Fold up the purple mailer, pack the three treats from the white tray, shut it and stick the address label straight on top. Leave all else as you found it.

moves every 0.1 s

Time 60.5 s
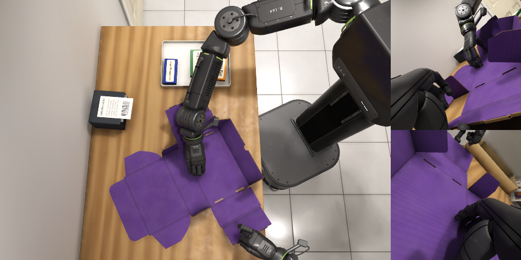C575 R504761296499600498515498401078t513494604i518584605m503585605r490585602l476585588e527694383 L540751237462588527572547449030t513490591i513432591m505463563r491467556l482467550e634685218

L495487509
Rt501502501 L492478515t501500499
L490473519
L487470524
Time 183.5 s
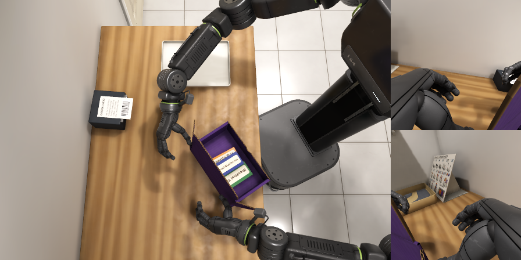C575 R488721298550561439425495434055t513506605i517573606m503573605r490573602l477576591e533691396 L512720257471561574594506532051t513492604i518429605m503429605r489428602l477427592e621683226

R486499532500496501500e499496507 L539468460496498498500t500489500i500511500m500511500r500511500l500511500
R496499533 L539456470492496495500t500496500i500502500m500501500r500505500l500505500
R507499531500498500500 L537447486488493492500t501487498i500506499m500503499r500505500l500504500
R513499524 L533440501484490489500t500498500i500504500m500504500r500503500l500503500
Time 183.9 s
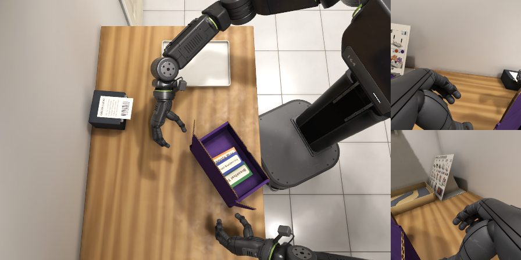C575 R485721308552562441428494431056t513505605i517574606m503574605r490574602l477576591e533690401 L524708246471568568593504536037t513484604i518435605m503434605r489436602l477435592e634672219

R511499515 L527437512482488488500t500497500m500505500
R506499507 L514443523482488489500i500503500m500504500
R502500502500500500500 L495455536486491491500t500490498i500505499
L478469548490493494500t500499500i500501500
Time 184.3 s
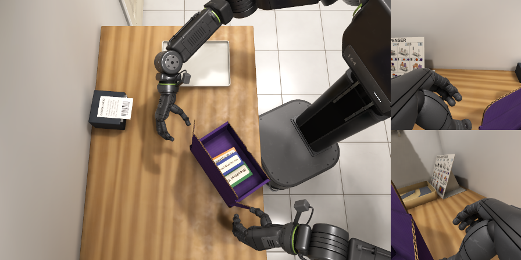C575 R488721311552562441428495431056t513505605i517574606m503574605r490574602l477576591e534690405 L530690251473582550589500547027t513480604i518441605m503440605r489439602l477438592e635660217

L467480556493495496500t500494499i500504500m500502500e439488515
L469487550495497497500t500505501i500498500m500501500e444490517
L480492533e464492512
hold
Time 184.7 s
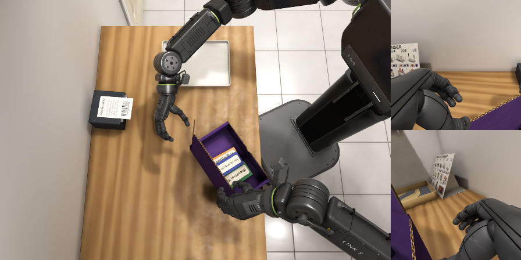C575 R487721311552561441428495431056t513505605i517574606m503574605r490574602l477576591e535690405 L520685267475587543586499550025t513479604i518442605m503441605r489439602l477438592e618656222

hold
hold
hold
hold
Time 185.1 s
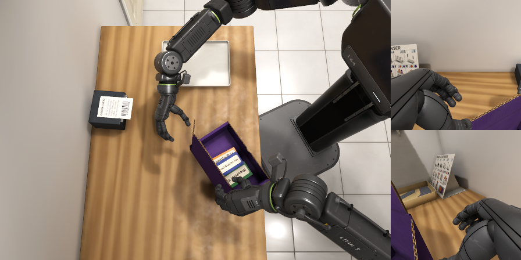C575 R488721311552562441428495431056t513505605i517574606m503574605r490574602l477576591e535690406 L520685267475587543586499550028t513481604i518440605m503441605r489439602l477438592e617656222

hold
L501500501
R501499501
L501500500
hold
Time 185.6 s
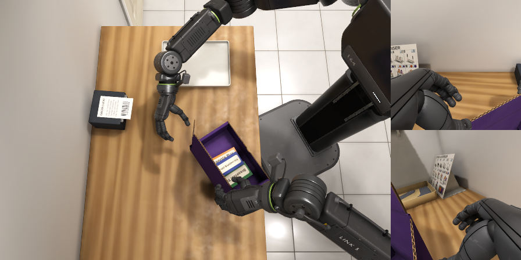C575 R488721311552562441428495431056t513505605i517574606m503574605r490574602l477576591e535690406 L520685267475587543586499550028t513481604i518440605m503441605r489439602l477438592e617656222

R501500500
hold
hold
L500507504t500497500i500501500m500502500r500503500l500503500
L499514508t500496500i500503500m500503500r500504500l500504500
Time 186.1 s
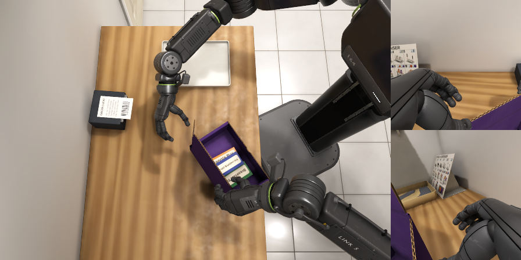C575 R488721311552562441428495431056t513505605i517574606m503574605r490574602l477576591e535690405 L520686268475587543586499550026t513480604i518441605m503442605r489441602l477440592e616656222

L498521511m500503500r500504500
L498523512t500499500i500499500m500500501
L498523512499500501500t500491498i500503500m500502500
L498522511t500499500i500501500m500501500
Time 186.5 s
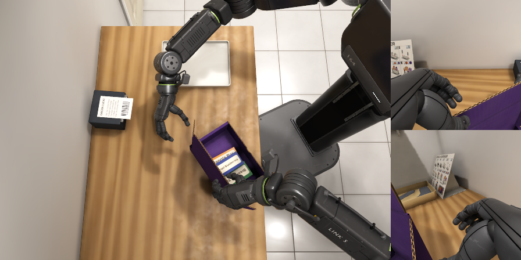C575 R488721311552561441428495431056t513505605i517574606m503574605r490574602l477576591e535690405 L519693271475587543586500550021t513476604i518442605m503443606r489444602l477442592e614660223

L499515508t500495499i500502500m500502499
Lt500504501m499500500
Lm500499500
Lt500500501i500501500m500502500r500503500l500503500
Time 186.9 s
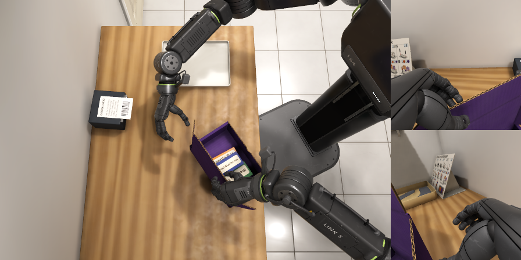C575 R488721311552561441428495431056t513505605i517574606m503574605r490574602l477576591e535690405 L518697273475587543586500550019t513476604i518444605m503444605r489444602l477442592e613662224

Lt500496500i500504500m500505500r500505500l500505500
L501500500m500505500r500505500l500505500
Lt500495500i500504500m500505500r500505500l500505500
Lt500496500i500504500m500505500r500505500l500505500
